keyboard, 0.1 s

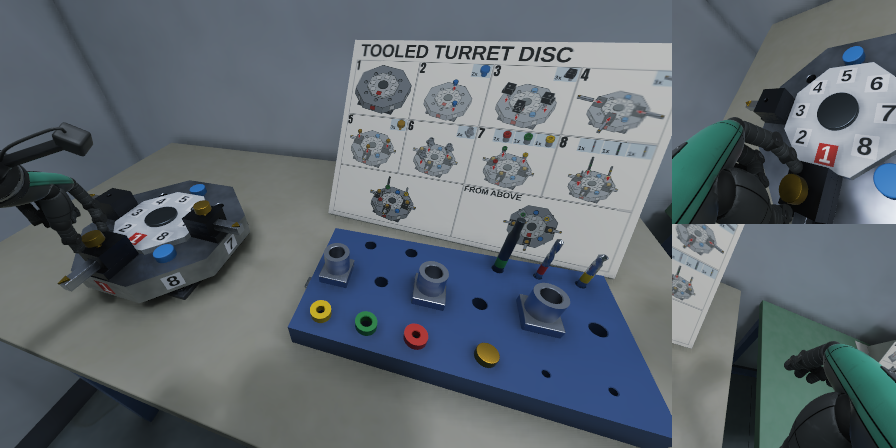R 473 78 85, -1 100 0, 67 0 74, 96, tips 15 -12 123, 21 106 124, 4 106 125, -13 107 122, -28 104 102. L -403 283 329, 0 100 0, 45 0 -89, 10, tips 2 -29 124, 30 -63 126, 7 -45 69, -10 -42 63, -22 -41 56. Base. Head 17 32. Camera 384, -3 65 76, 100 5 0

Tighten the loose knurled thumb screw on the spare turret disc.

L> z9 thumb 4 0 0 index -3 0 0
